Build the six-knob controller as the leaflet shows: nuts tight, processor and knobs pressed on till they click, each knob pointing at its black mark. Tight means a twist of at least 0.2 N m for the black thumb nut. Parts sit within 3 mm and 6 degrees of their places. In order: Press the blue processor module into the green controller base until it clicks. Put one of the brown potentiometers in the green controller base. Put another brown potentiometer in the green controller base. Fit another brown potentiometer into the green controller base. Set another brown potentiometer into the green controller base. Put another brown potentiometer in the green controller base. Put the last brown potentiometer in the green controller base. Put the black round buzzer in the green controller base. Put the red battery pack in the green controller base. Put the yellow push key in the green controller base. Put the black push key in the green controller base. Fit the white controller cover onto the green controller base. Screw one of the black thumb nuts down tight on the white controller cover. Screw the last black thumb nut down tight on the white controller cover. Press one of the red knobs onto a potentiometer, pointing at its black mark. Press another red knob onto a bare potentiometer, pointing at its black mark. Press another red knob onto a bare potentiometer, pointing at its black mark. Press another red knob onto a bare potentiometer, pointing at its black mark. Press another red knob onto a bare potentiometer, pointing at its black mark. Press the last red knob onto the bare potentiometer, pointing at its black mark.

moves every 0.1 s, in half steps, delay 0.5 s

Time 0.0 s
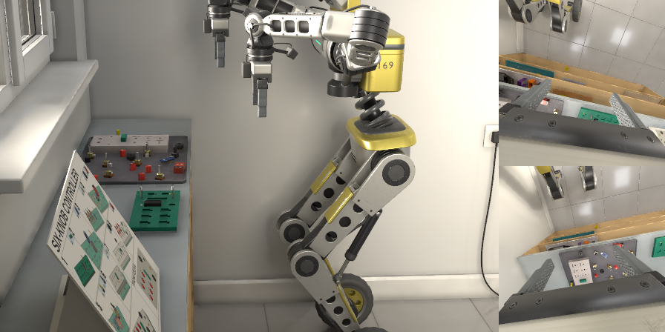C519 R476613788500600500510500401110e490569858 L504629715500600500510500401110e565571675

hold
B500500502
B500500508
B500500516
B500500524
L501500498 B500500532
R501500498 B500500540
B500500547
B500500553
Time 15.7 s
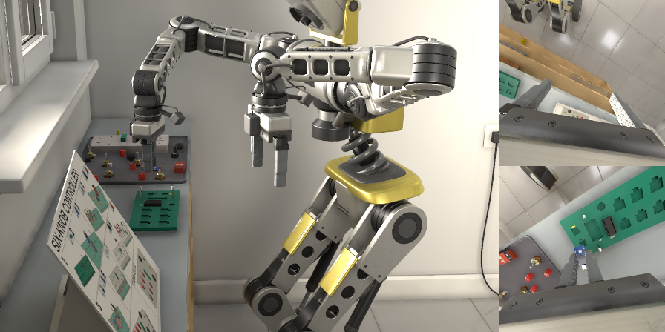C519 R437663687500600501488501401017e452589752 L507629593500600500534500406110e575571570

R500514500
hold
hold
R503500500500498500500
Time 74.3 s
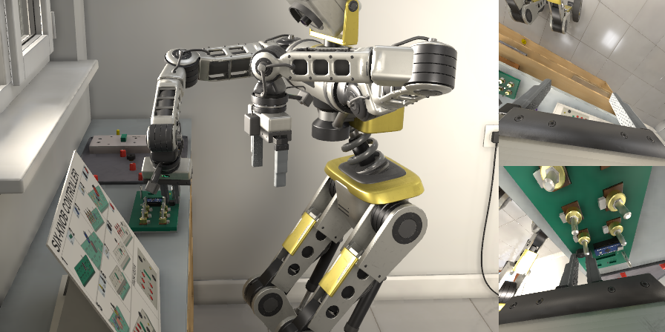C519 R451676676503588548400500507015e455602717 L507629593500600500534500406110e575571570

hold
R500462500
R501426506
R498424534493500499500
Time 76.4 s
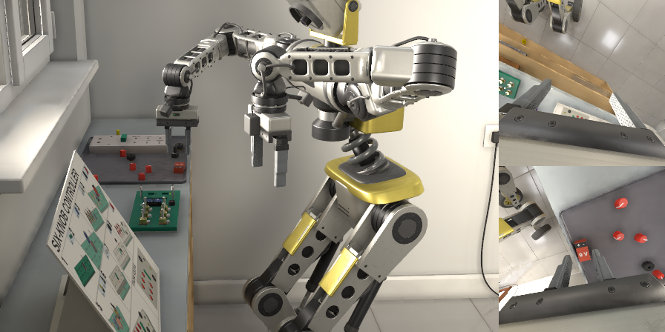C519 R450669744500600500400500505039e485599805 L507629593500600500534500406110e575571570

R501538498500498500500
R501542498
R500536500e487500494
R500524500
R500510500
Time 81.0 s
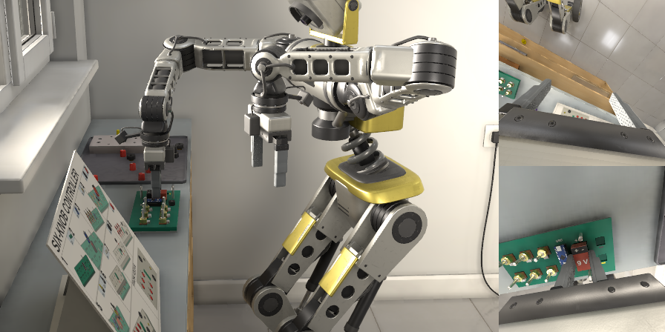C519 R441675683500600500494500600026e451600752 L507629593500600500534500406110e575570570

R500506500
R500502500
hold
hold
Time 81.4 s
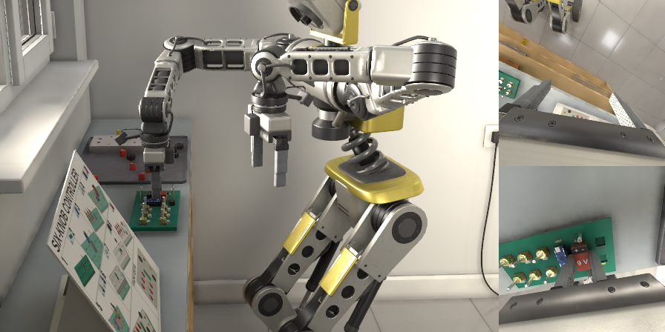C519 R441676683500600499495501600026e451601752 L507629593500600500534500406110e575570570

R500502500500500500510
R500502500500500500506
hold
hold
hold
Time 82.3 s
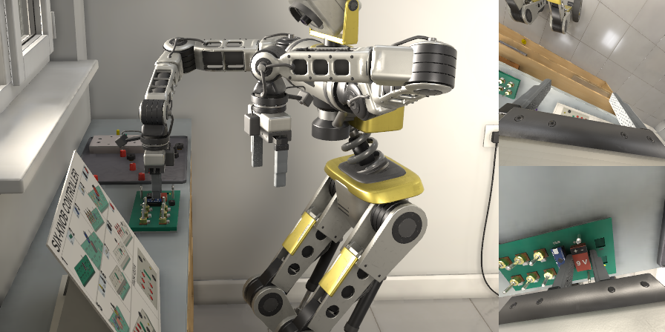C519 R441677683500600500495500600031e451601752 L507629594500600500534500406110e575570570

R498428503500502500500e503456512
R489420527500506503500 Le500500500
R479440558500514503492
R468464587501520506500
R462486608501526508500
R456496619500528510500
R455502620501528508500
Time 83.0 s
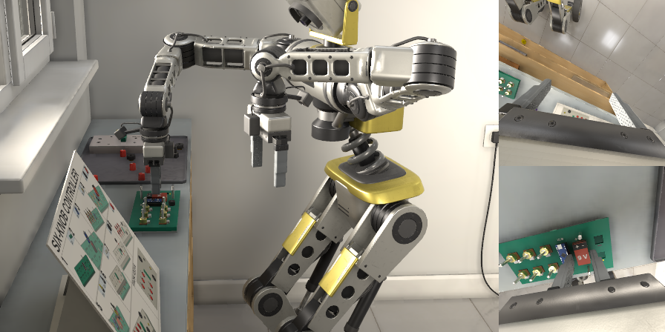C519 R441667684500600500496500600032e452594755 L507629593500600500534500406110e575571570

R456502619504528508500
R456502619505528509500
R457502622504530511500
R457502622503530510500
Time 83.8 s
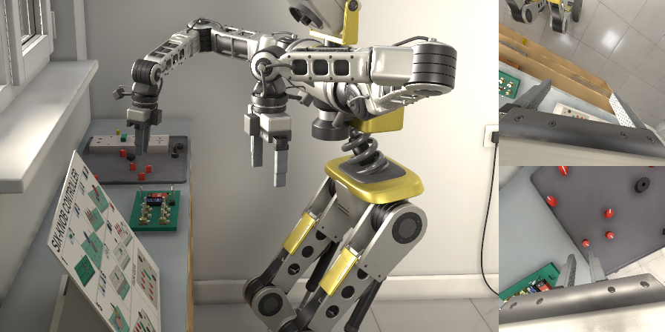C519 R424661730488599504533500594024e468594791 L507629593500600500534500406110e575571570

R457502622507530508500
R458502620507530508500
R459502621508528509500
R458502620508528509500
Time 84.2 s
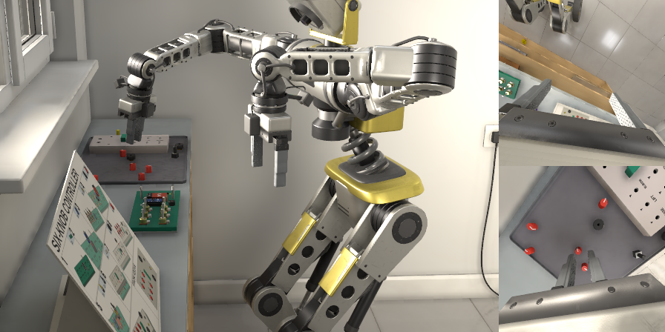C519 R415661756484598510553500585024e478596800 L507629593500600500534500406110e575571570

R459506616508526506500
R462512608506522505500
R467524589506518505500
R473532568505512504500
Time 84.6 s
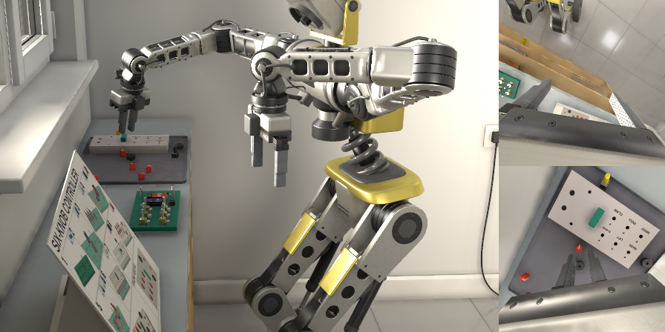C519 R406662783481597518570500571024e481597803 L507629593500600500534500406110e575571570

R483526537
R493512512e489498494
hold
hold
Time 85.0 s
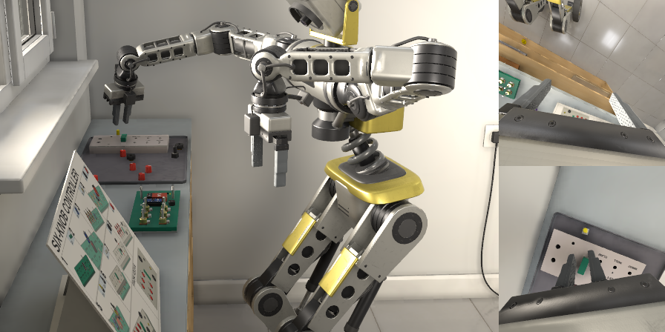C519 R398664808481595526582500557024e478599800 L507629593500600500534500406110e575571570

hold
R500500500
R500502500
R501516498
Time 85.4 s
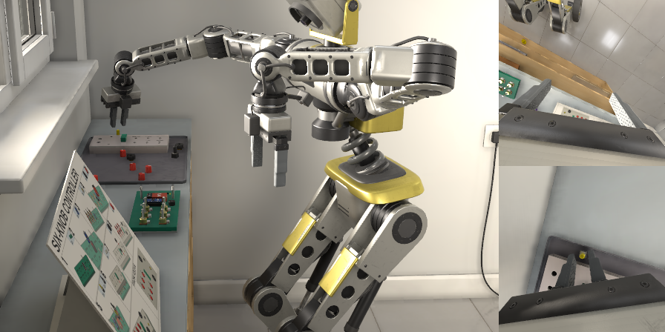C519 R396668815482594528584500555024e476599798 L507629593500600500534500406110e575570570

R501530498
R500534500
R499530502
R498518503
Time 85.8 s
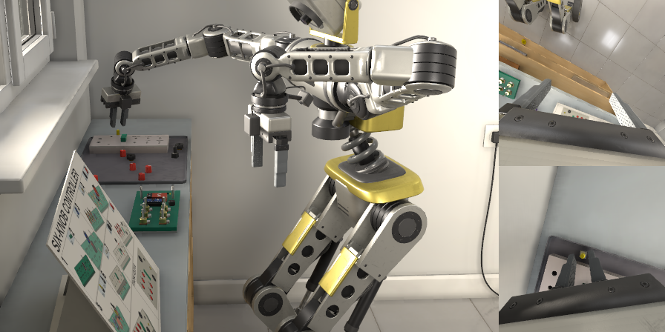C519 R396668815481594528584500555024e476599798 L507629593500600500534500406110e575570570

R499508502
hold
hold
hold
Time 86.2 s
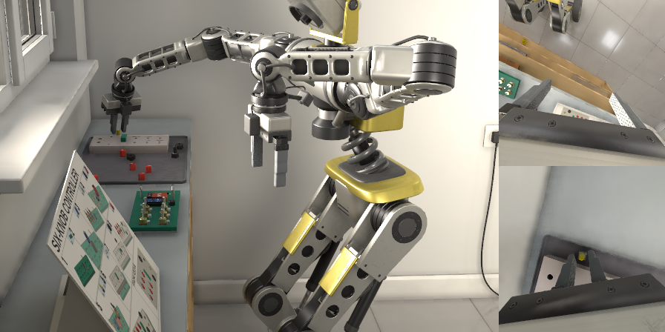C519 R396675815481594528584500555024e474601797 L507629593500600500534500406110e575570570

R499500502500500500477
hold
hold
hold
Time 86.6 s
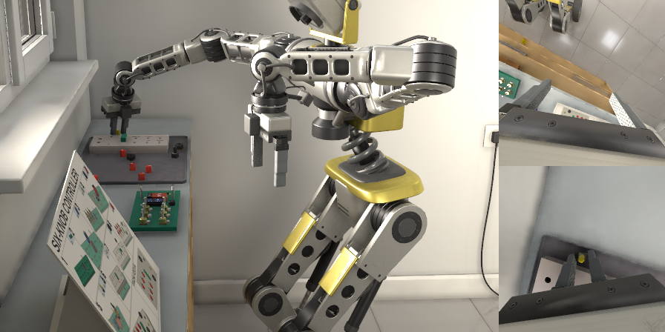C519 R395676815481594528584500555024e474601797 L507629593500600500534500406110e575570570

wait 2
R506462489
R516426474500496500500
R526420449500486500500
R534440422500476500500
R540462399501466498500
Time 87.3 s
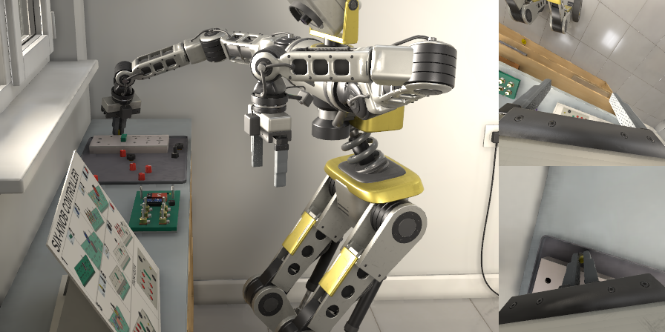C519 R395676815481594528584500555009e474601797 L507629593500600500534500406110e575570570

R545480383500458497500
R549494375498456499500
R550498373498454499500
R551500375500454497500
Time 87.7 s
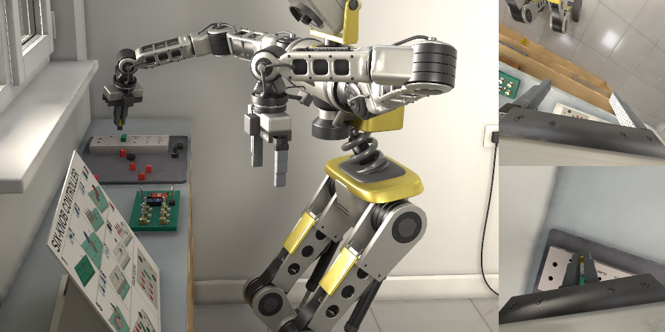C519 R399663807479594527580501561009e482597803 L507629593500600500534500406110e575570570

R550500373498454499500
R551502372498454499500e478490485 Le502500501
R551502372498454499500e469486478
R551498372500454500500e460486470
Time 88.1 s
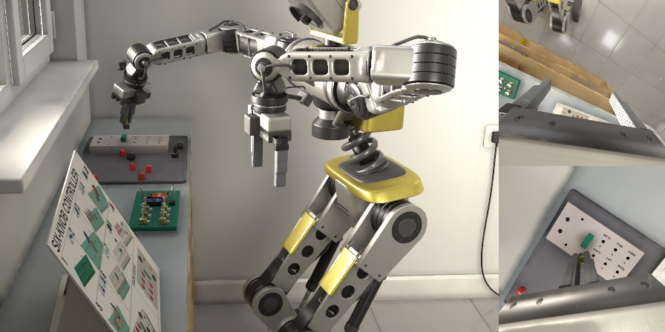C519 R409658782472594520558500582009e487598806 L507629593500600500534500406110e575570570

R553500373501454498500e452488461
R553500373498454499500e448484453
R551500372498454499500
R551500375498456499500
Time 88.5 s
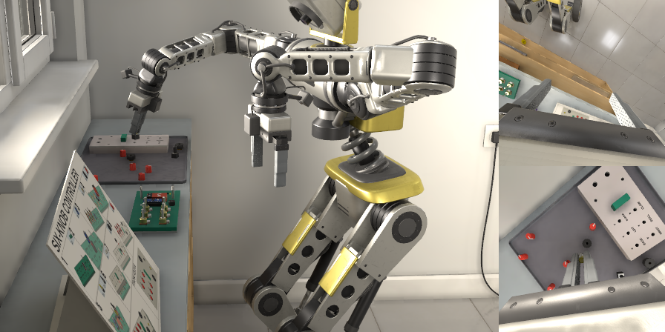C519 R419658754467594509527500596009e482596803 L507629594500600500534500406110e575570570

R552502378498456499500
R548510385498462499500
R544522397500468500500e451498417
R532536425500478500500e464506436
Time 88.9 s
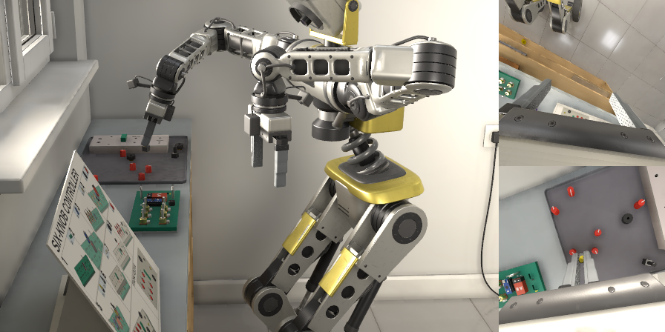C519 R430658727466594498493500600009e471593793 L507629593500600500534500406110e575570570

R519546454500488500500e477516456
R510552478497494500500
R503548493
R500532500
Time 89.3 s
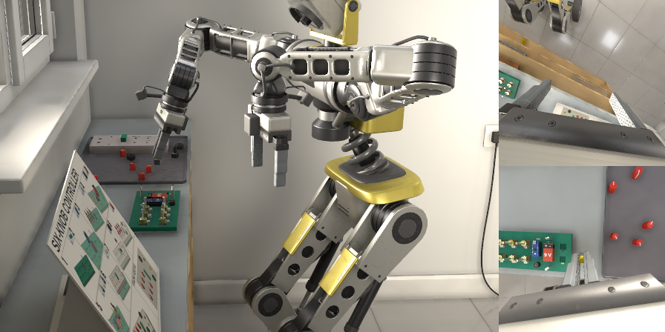C519 R441659701469594488464500593009e459592776 L507629593500600500534500406110e575570570

R499514502
hold
hold
hold
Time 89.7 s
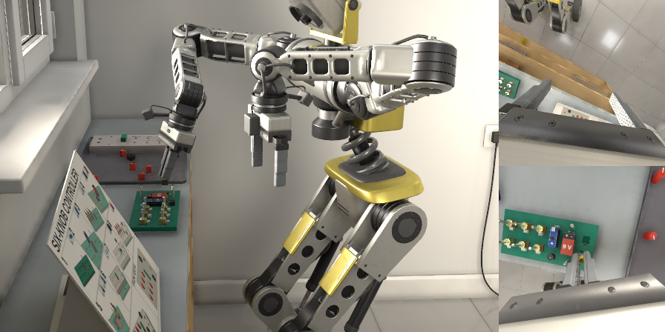C519 R445669692470594485455500590009e455597769 L507629593500600500534500406110e575570570

R498502499
R498506499
R500508500501498498500
R500508500
R500510500500500500500
hold
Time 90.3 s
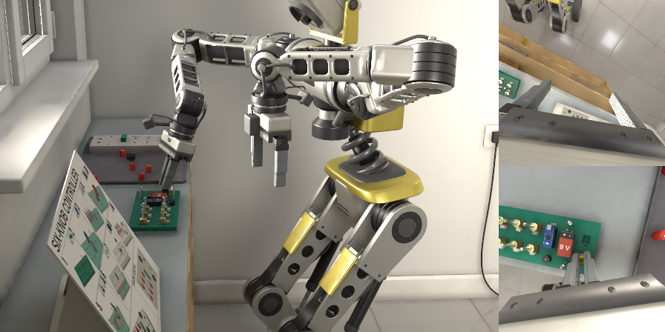C519 R445672692470594485455500590009e455598769 L507629593500600500534500406110e575570570

hold
R500502500500500500510
R500502500500500500506
hold
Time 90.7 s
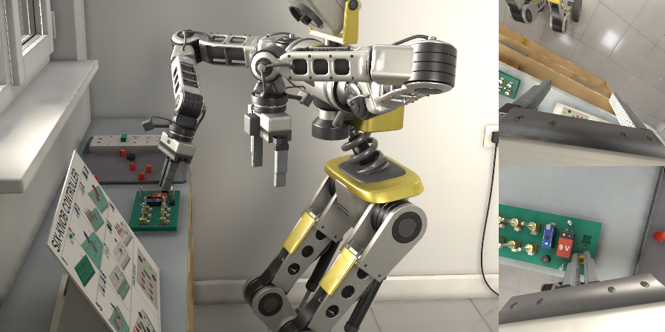C519 R444674692470594485455500589009e455599768 L507629593500600500534500406110e575570570

hold
hold
hold
R500464503
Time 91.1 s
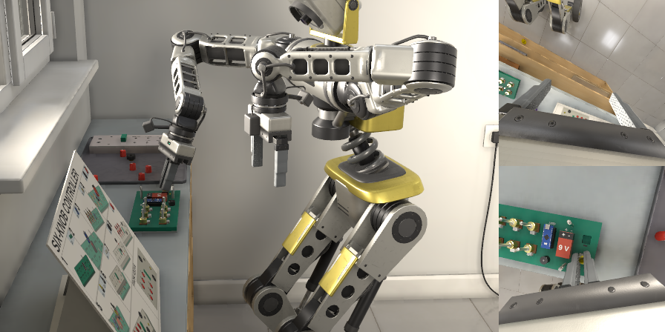C519 R444674692470594485455500589019e455599768 L507629593500600500534500406110e575570570

R500432510501498498500
R500432538502492497500
R499454571503488493508e542472579
R498476598506482489500e557486592
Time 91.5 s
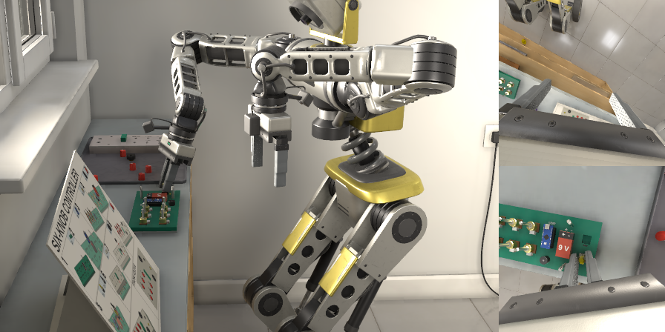C519 R444675692470594485455500589015e455599768 L507629593500600500534500406110e575570570

R500492612508478486500
R501500621510476488500
R499504622510476488500
R498506624513476487500
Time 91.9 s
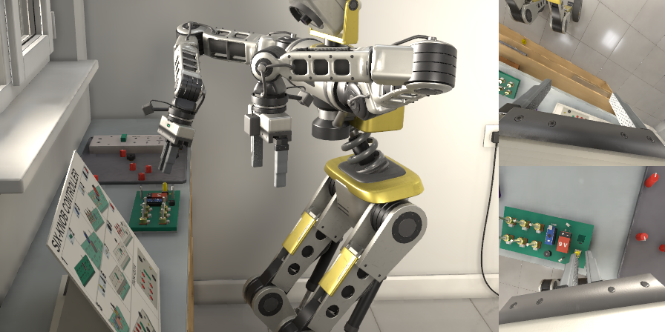C519 R444662700473595485451500587016e460592779 L507629593500600500534500406110e575570570

R497506623513476487500
R498504624512474489500
R498506624513476490500
R498510618512478492500
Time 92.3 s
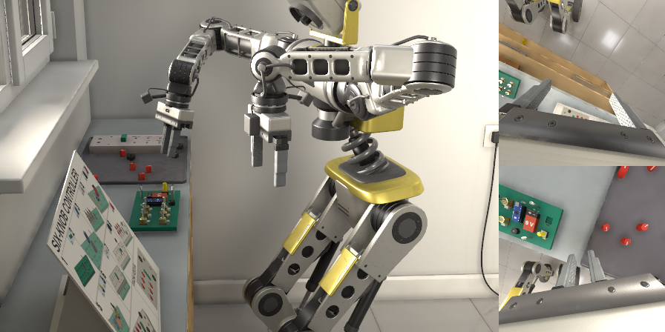C519 R444661726485598487437500577023e478595800 L507629593500600500534500406110e575570570

R497516610512480492500
R497526590509484495500
R496534566507490498500
R498526537
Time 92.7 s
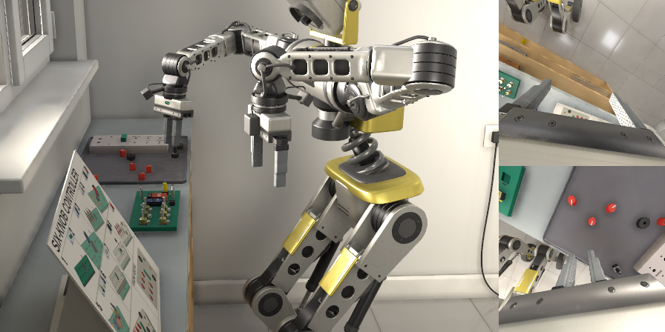C519 R444662753495600493424500565023e494600810 L507629593500600500534500406110e575570570

R499512514503498500500
hold
hold
hold
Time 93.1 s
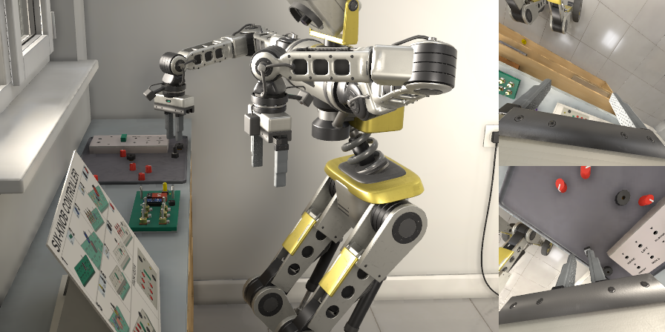C519 R444667772500600499417500555023e503601813 L507629593500600500534500406110e575570570

R501516498
R501532498
R500534500
R498528499
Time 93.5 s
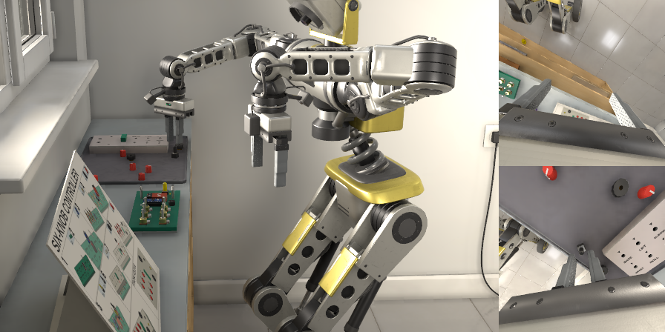C519 R444669774500600500416500555023e503601813 L507629593500600500534500406110e575570570

R500518500
R500508500
hold
hold
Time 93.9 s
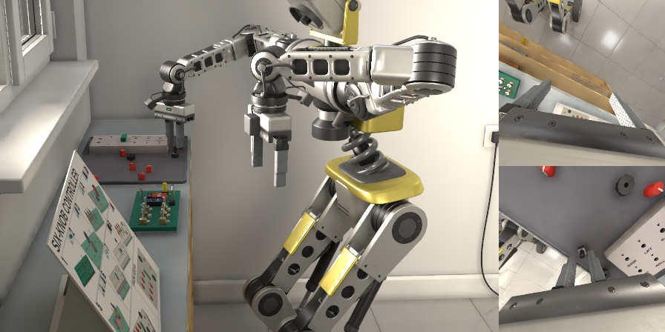C519 R444674774500600500416500555023e502601813 L507629593500600500534500406110e575570570

hold
R500500500500500500477
hold
hold
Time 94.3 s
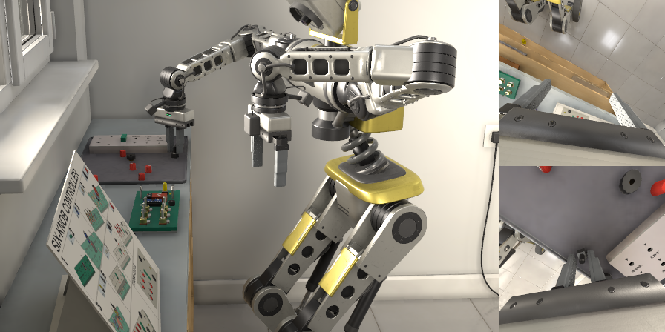C519 R444677774500600500416500555023e501601813 L507629593500600500534500406110e575570570

hold
hold
hold
R500462497e510506500
R499426489500498500500e510508500
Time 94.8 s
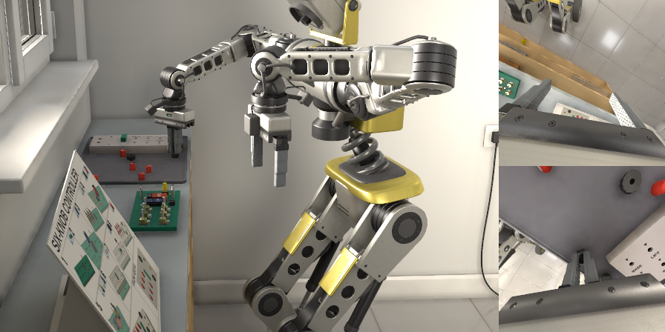C519 R444677774500600500416500555009e501601813 L507629593500600500534500406110e575570570

R497422456500492500500
R494440424501488498500
R491462396501482498500
R489478379498478499500
R489492373498476499500
R488496370500476500500e402468427
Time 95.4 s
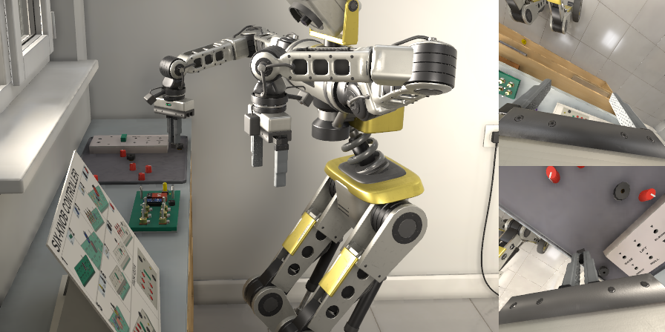C519 R444665770499600500415499553009e501602813 L507629594500600500534500406110e575570570

R488498370499478502500e408468416
R488498370499478502500
R487498372497476500500
R489500373497476500500
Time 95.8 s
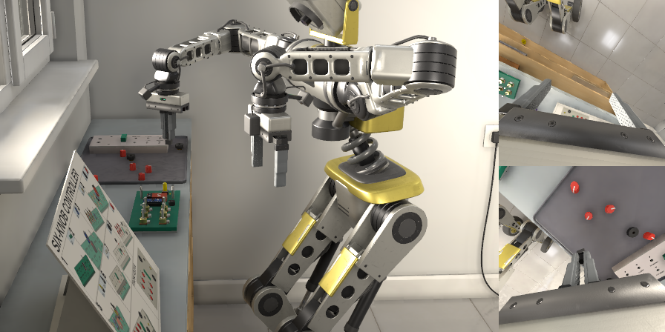C519 R441659745500600501408500539009e482596803 L507629593500600500534500406110e575570570

R490510382498480499500
R491522396500484500500e457504399
R492536424499490502500e473508425
R495546452499494502500
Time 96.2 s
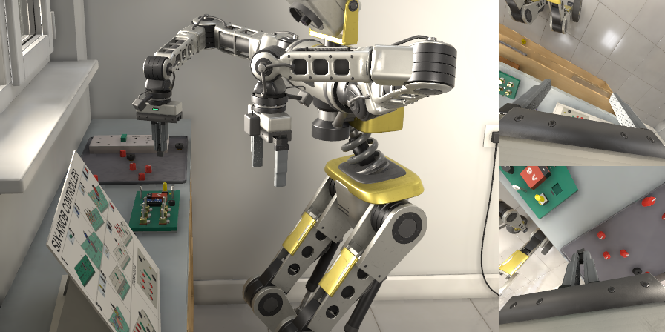C519 R438659717500600501403500522009e463590783 L507629593500600500534500406110e575570570

R496550479
R498548496
R499532502
R499514502
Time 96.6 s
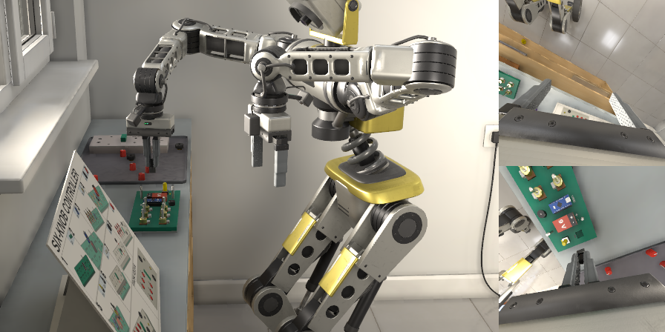C519 R437663695500600501401500510009e454591762 L507629593500600500534500406110e575570570

hold
hold
hold
hold
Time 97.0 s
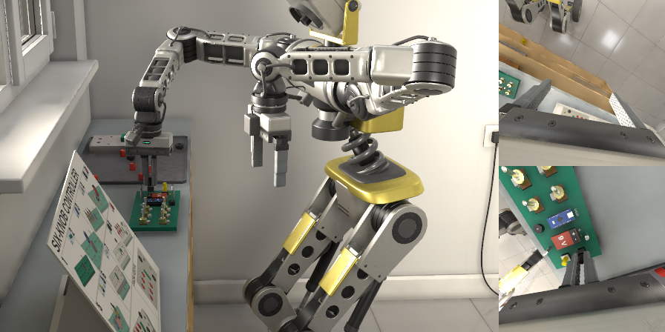C519 R436673692500600500400500509009e452595759 L507629593500600500534500406110e575570570

R502502501
R502508501
R500514500
R500510500
R500504500
R500502500
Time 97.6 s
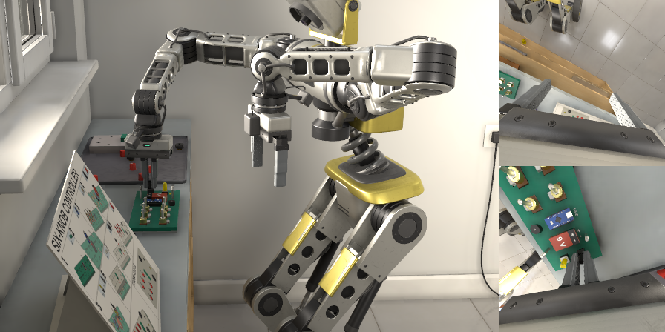C519 R436673692500600500400500509009e452596759 L507629593500600500534500406110e575570570

hold
R500502500500500500510
R500502500500500500506
hold
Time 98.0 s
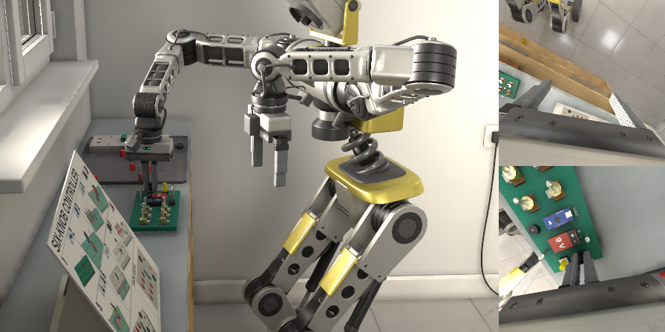C519 R436675692500600500400500509009e452597758 L507629593500600500534500406110e575570570

hold
hold
hold
R499464502
R497430510
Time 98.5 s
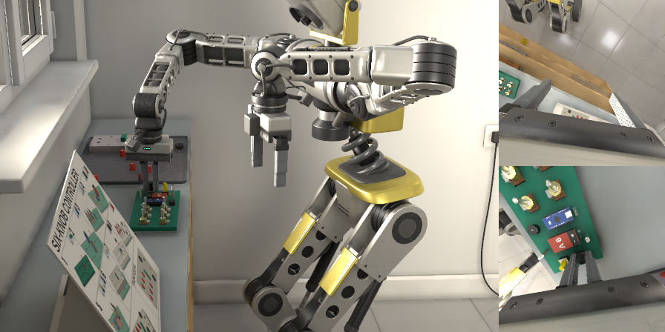C519 R436675692500600500400500509015e452597758 L507629593500600500534500406110e575570570

R488430537
R478450567500498500514
R468472595500496500500
R464488609500494500500e536498583
R462500615501494498500e540502578
R462502615500494500500e544504573
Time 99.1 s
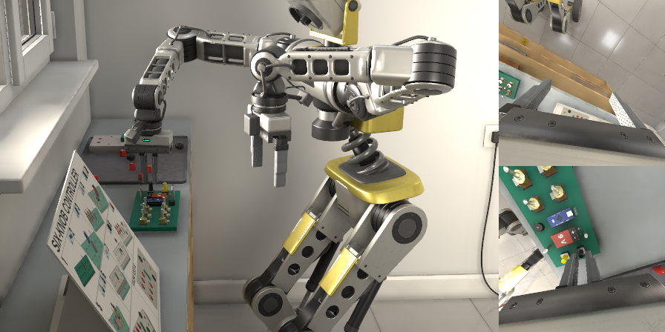C519 R436666694500600500400500509015e454592763 L507629593500600500534500406110e575570570

R462504618500494500500
R460502617
R462502615503496500500
R462502615502494501500
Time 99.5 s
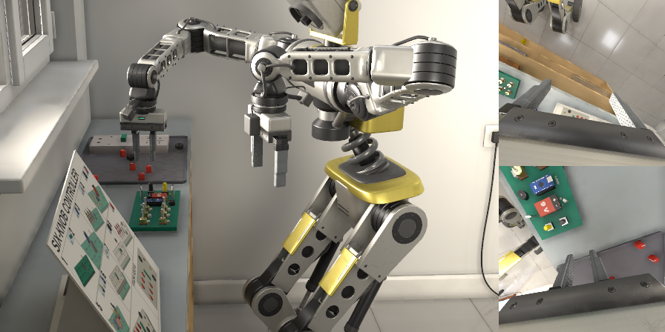C519 R429660715500600500400500506029e461591780 L507629593500600500534500406110e575570570

R462502615500494500500
R462504618500494500500
R463504617502494501500
R462504615502494501500
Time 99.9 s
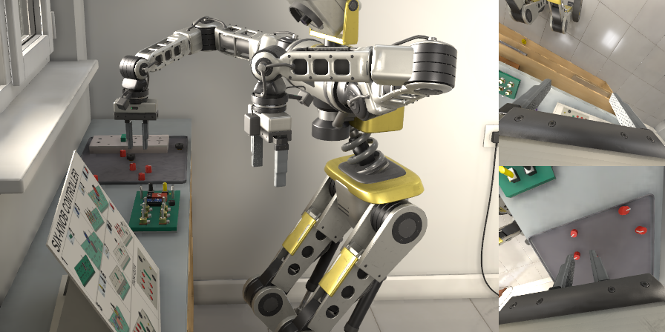C519 R421661740500600499400500503029e471594793 L507629593500600500534500406110e575570570

R463506611e498498499
R466512603500496500500
R472524583502496501500
R480534561
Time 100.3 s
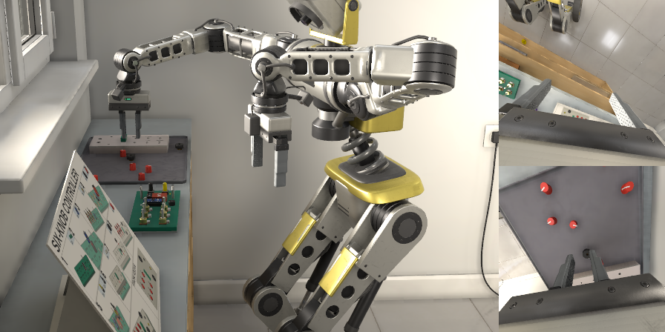C519 R413662766500600499400500498029e477596799 L507629593500600500534500406110e575570570

R487526533
R493512512
R499502502
hold
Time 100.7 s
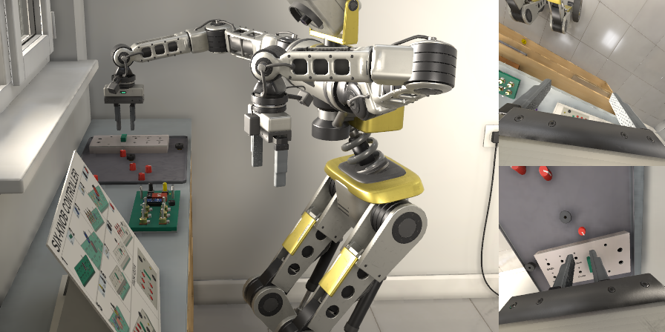C519 R405664789500600499400500495029e475597798 L507629593500600500534500406110e575570570

hold
R500520500
R500538503
R500530503
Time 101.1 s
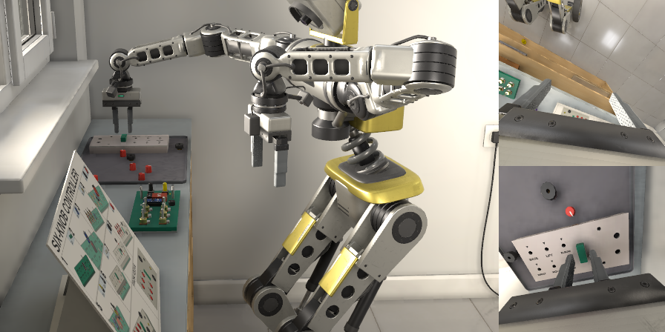C519 R403668795500600500400500494029e474598796 L507629593500600500534500406110e575570570

R500512500500498500500
hold
hold
hold
R500500500500500500471
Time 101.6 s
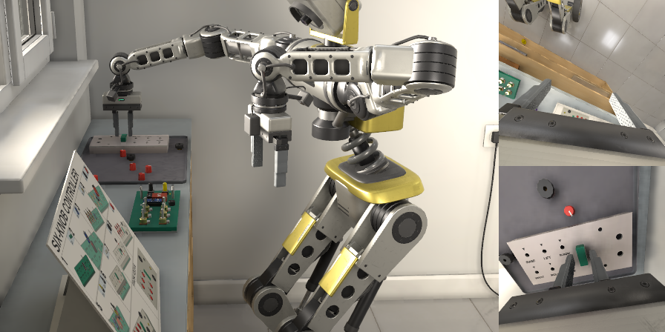C519 R403673796500600500400500494029e473600796 L507629593500600500534500406110e575570570

hold
hold
hold
hold
hold
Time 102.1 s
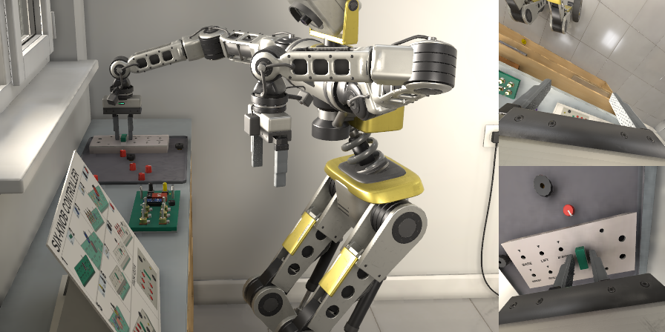C519 R403674795500600500400500493029e473600796 L507629593500600500534500406110e575570570

R502462497500502500500
R506426489500504500500
R517418460500516500500
R529436428500528500500
R539458400500536500500
R546478385498542499500
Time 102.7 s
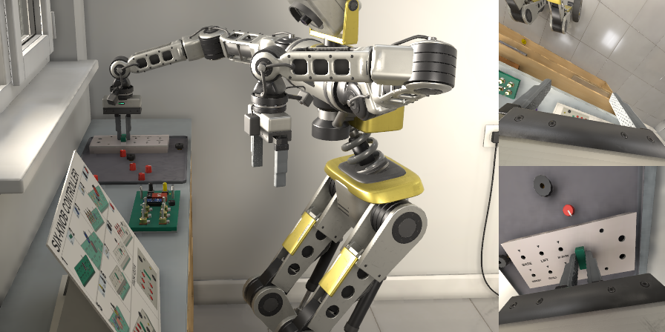C519 R403671795500600500400500494016e474599796 L507629594500600500534500406110e575570570

R551490379500546497500e498488496
R552496378498548499500
R550496376498548499500
R550496376498548499500
